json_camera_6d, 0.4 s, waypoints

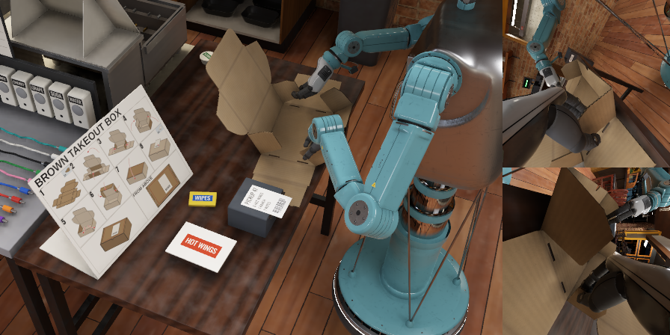R 147 -233 2002, -66 33 68, -33 69 -65, 0, tips 14 40 123, 20 52 125, 5 52 125. L 163 -48 1802, -38 57 73, -29 67 -68, 30, tips 15 -24 124, 21 -69 126, 4 -70 125. Base. Camera 2078, 2 -71 -71
{"right": {"position": [0.147, -0.233, 2.002], "rotation": [0.677, 0.649, 0.348, -0.325, 0.687, -0.650], "gripper": 0.000, "thumb": [0.014, 0.040, 0.123], "index": [0.020, 0.052, 0.125], "middle": [0.005, 0.052, 0.125]}, "left": {"position": [0.163, -0.048, 1.802], "rotation": [0.878, 0.471, 0.084, -0.295, 0.670, -0.681], "gripper": 0.030, "thumb": [0.015, -0.024, 0.124], "index": [0.021, -0.069, 0.126], "middle": [0.004, -0.070, 0.125]}, "base": [0.000, 0.000, 0.000]}

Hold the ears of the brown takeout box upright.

{"right": {"position": [0.148, -0.230, 2.007], "rotation": [0.686, 0.642, 0.343, -0.325, 0.692, -0.645], "gripper": 0.000, "thumb": [0.021, 0.065, 0.111], "index": [0.019, 0.032, 0.116], "middle": [0.005, 0.047, 0.122]}, "left": {"position": [0.163, -0.047, 1.802], "rotation": [0.878, 0.471, 0.083, -0.295, 0.670, -0.681], "gripper": 0.017, "thumb": [0.015, -0.031, 0.124], "index": [0.021, -0.061, 0.125], "middle": [0.004, -0.062, 0.125]}, "base": [0.000, 0.000, 0.000]}
